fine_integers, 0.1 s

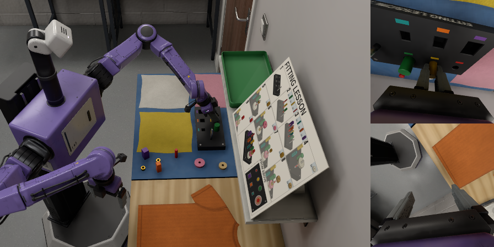R 390 -230 251, -1 0 -100, 100 0 -1, 94. L 553 438 51, 43 20 -88, -42 91 0, 18. Base. Camera 851 -734 1367, -24 62 -75, 93 38 2
38971,-23011,25131,-22198,-22169,82,9400,55290,43780,5052,-5714,25894,1459,1837,0,0,0

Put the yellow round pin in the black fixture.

39011,-22990,25118,-22196,-22166,92,9400,55247,43869,4941,-5738,25974,1413,3337,1,0,-1
